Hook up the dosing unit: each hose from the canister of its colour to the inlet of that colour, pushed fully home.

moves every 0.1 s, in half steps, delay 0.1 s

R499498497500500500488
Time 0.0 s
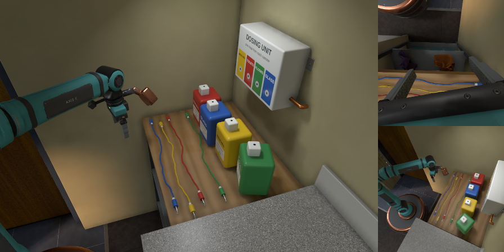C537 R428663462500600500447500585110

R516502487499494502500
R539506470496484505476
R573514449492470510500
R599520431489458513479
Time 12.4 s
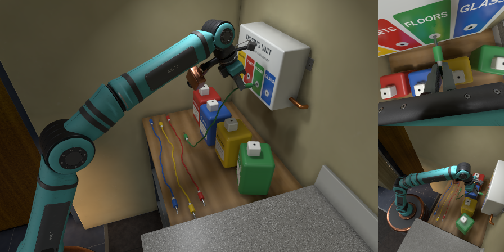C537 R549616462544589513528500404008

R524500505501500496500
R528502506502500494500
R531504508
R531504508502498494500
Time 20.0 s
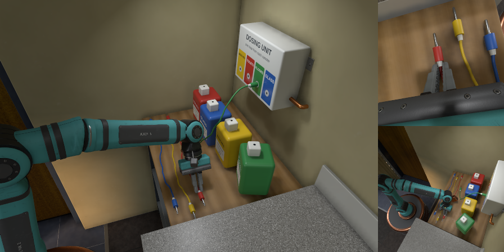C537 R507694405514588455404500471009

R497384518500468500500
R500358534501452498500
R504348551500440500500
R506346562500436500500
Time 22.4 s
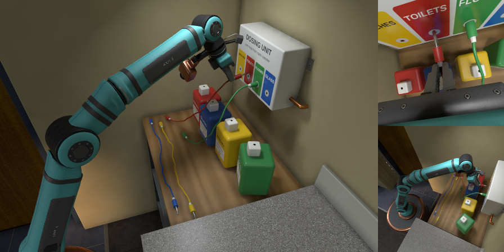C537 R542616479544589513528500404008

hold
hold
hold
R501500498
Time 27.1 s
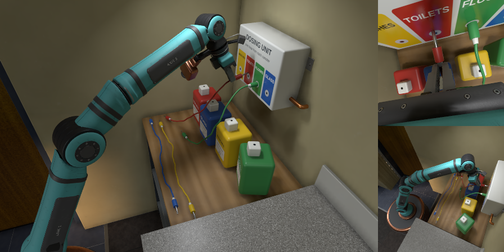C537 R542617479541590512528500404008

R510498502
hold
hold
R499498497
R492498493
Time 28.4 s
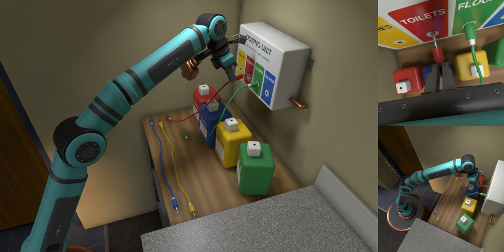C537 R543617478540591512529500404008

R499500497
R491502496
R490504498
R493506502
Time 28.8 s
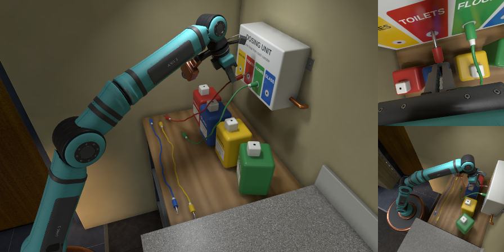C537 R543617478541590512529500404008

R504506506
R512504507
hold
hold
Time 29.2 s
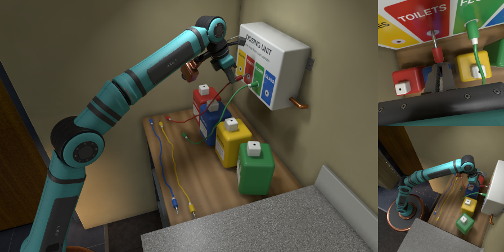C537 R543619479541590512528500404008

hold
hold
R497494497
R488490493
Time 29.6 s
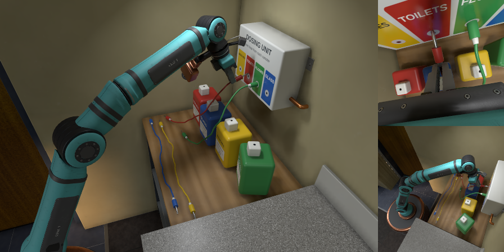C537 R543619479541591512528500404008

R488480493
R491472495
R504476500
R514486503
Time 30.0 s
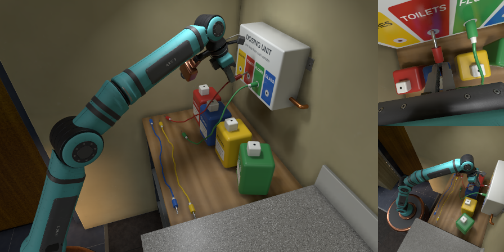C537 R542616478542590513529500404008

R514494503
hold
hold
hold
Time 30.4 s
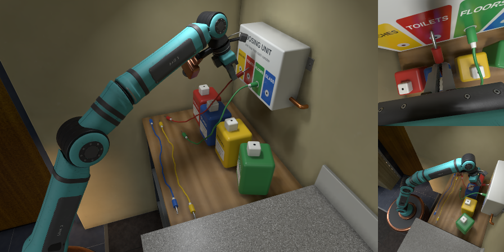C537 R544615479541590512529500404007

R507500498
R516504502
R524506505501500498500
R526506506501500496500
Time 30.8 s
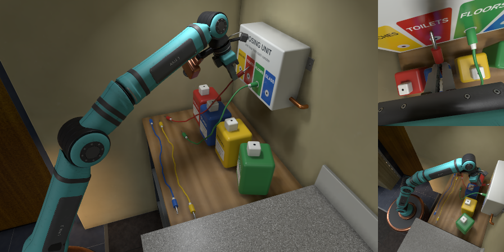C537 R545615479541590512529500404007

R526502506502500494500
R524500505502500494500
R526500506
R526500506
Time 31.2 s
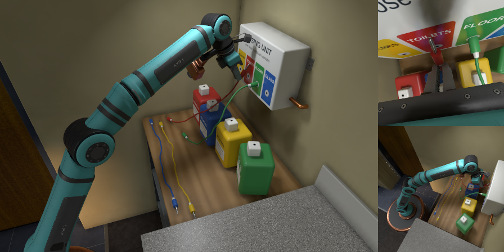C537 R549616481543589513529500404008

hold
hold
hold
hold
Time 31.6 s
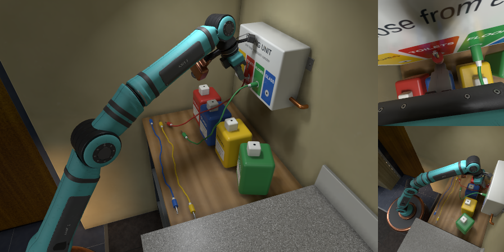C537 R552617482544589513529500404000

R499498497
hold
hold
hold
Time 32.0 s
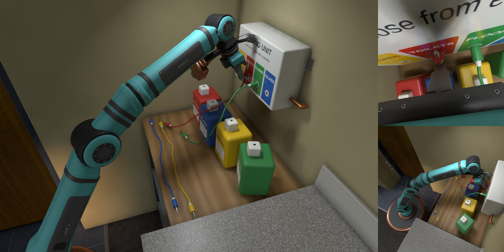C537 R552617482544589513529500404000

hold
R501498498502500494500
R503498499504500484500
R503496499507500475500
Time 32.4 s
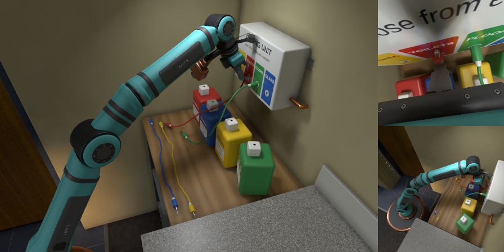C537 R553617482545588514529500404000

R502496501508500467500
R500498500511500461500
R500498500511500459500
R500498500512500462500
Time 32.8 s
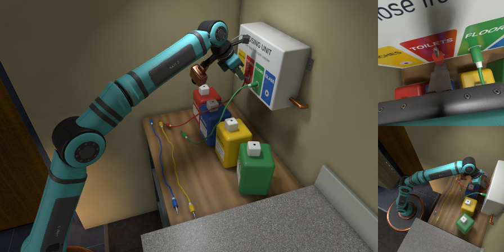C537 R553617482558579517528500404000

R500498500510500468500
R500498500509500476500
R500500500507500481500
hold
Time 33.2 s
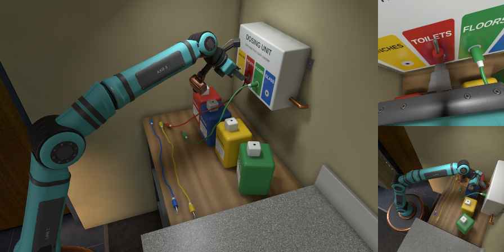C537 R554617482573566521528500404000

R499498497
hold
hold
hold
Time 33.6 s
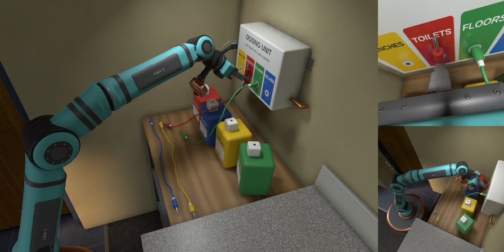C537 R554617482576562522528500404000

hold
R499496497
R500496496
hold
hold
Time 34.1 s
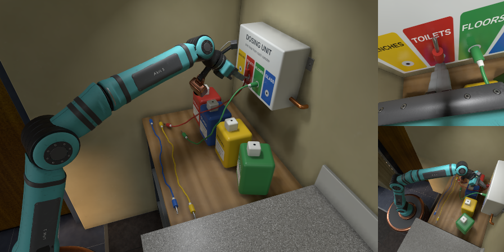C537 R554617482576562522528500404000

hold
R501498498
R503498499
R503498499498498499500
R503498499498498499513
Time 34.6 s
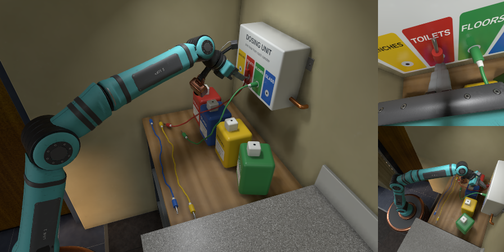C537 R554617482575562522528500404000

R504498500
R506498500
R506496500
R504494500
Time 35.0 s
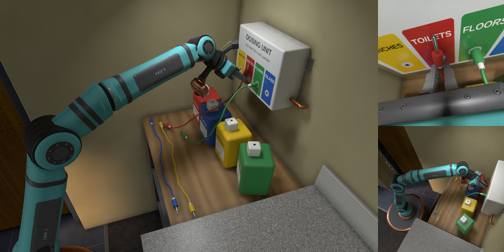C537 R555618482575562522529499404013

R507496498
R507496498
hold
hold
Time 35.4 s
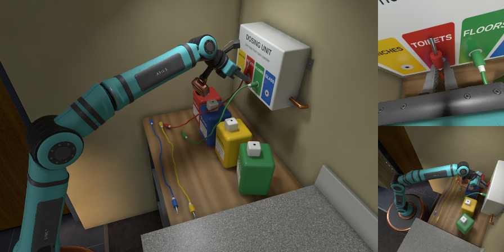C537 R556617483575562522529499404013

hold
R499496497502500501487
hold
hold
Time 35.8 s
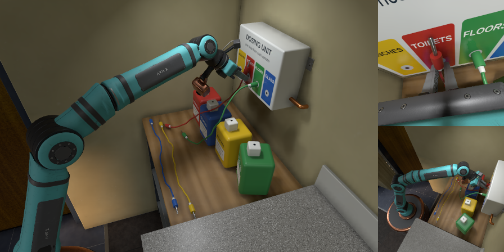C537 R556617483575562523529500404009

R498498499
hold
hold
hold
R469492486499502502500
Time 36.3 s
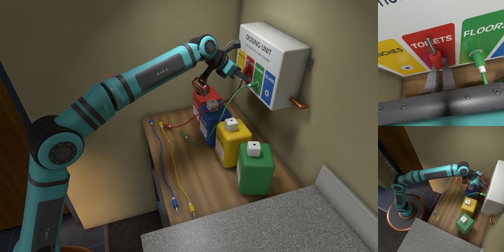C537 R556617483575562523529500404009

R436486471498504506500
R400484449499516515500
R383488432499526525500
R383500419500540534500
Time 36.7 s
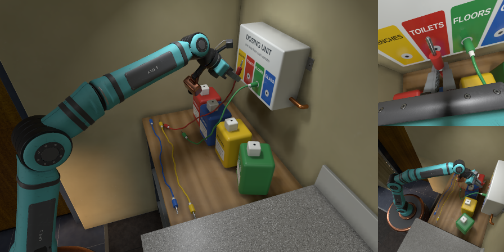C537 R546616478573565519524501403009

R391510411500550540500
R398516408501558543500
R403524405502560546500
R412532400504562545500
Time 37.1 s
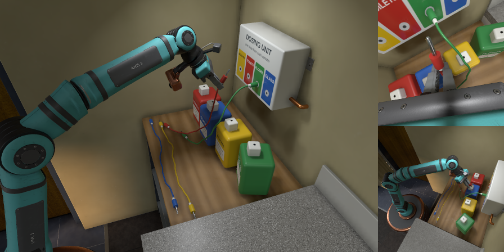C537 R528618464560580501497504400009

R422542395509562544500
R436554392512562541500
R449566386517562541500
R461578384520562538500
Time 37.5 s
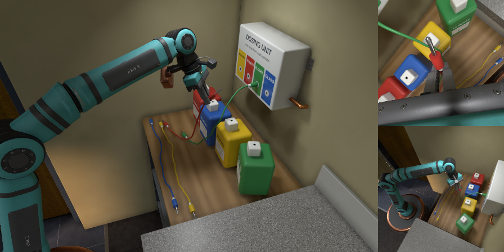C537 R516625447538592489462504407009

R472586382522562536500
R478592383524560533500
R482596384525560531500
R486600390525556529500
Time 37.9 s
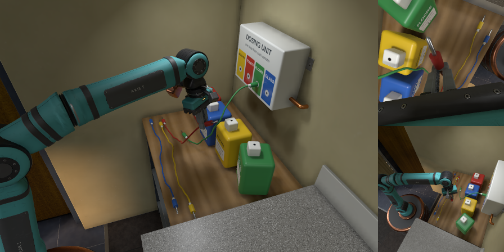C537 R512640428515598492432505427009

R490602398524552526500
R496608409524544522500
R500612416523540519500
R503614424524534516500
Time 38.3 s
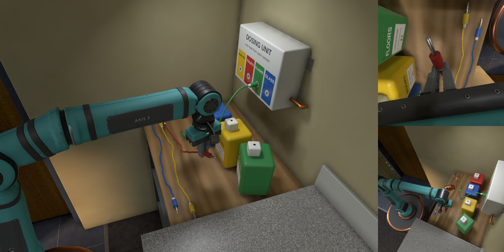C537 R511657412500600504414502450009

R506614429523530513500
R506612438522526510500
R507606447519522507500
R504594461513516505500
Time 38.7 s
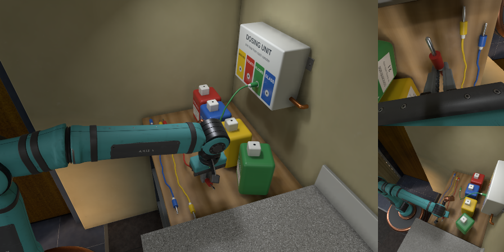C537 R512676401494598517406500465009

R502582473507512503500
R501568487504506501500
R500556494
R498536499
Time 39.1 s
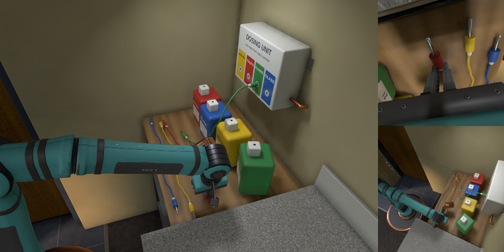C537 R513690397493597523404500471009

hold
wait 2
R498498499
hold
hold
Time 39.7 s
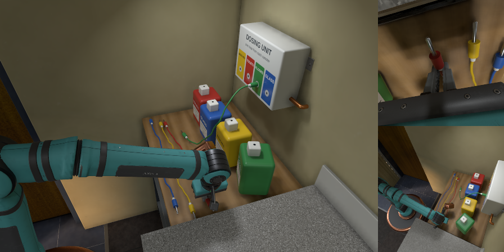C537 R513694396493597523404500471009

hold
R497498503
hold
hold
hold
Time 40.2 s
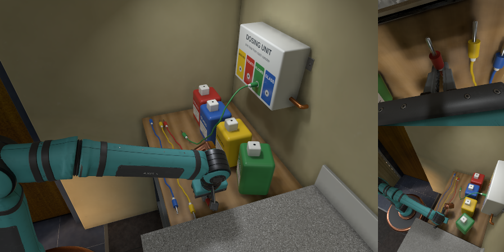C537 R513694397493597523404500471009

hold
R498498499500500500519
hold
hold
hold
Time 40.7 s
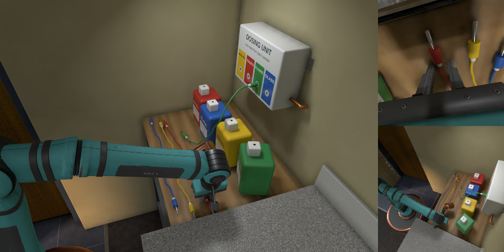C537 R513694397493597523404500471028

R498490499491500496500
R499480497473500492500
R499472497456500485500
R498470499444500483500
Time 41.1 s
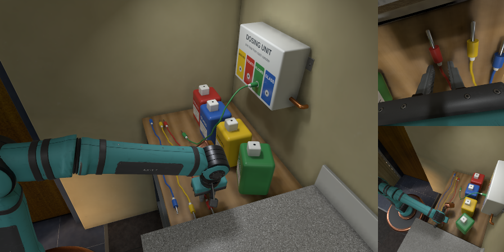C537 R513693396495599515404500471028

R497472501437500480500
R497474503434500481500
R499474504435500479500
R500472504437500480500
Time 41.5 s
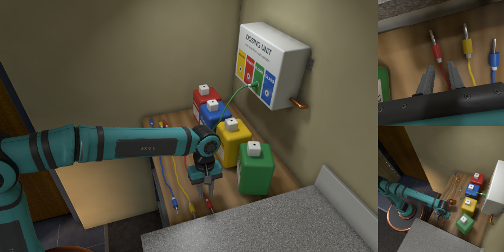C537 R513689396504599485404499471028

R500476504451500483500
R499484504469500490500
hold
R498494499
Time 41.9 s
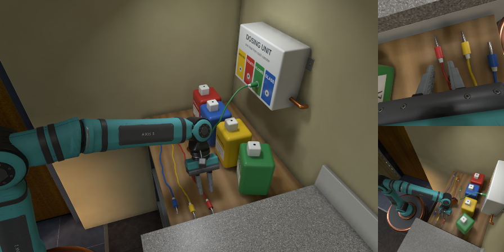C537 R513686397513589456404500472028

hold
hold
R500520494500496500500
R500540489498490499500
R501550485
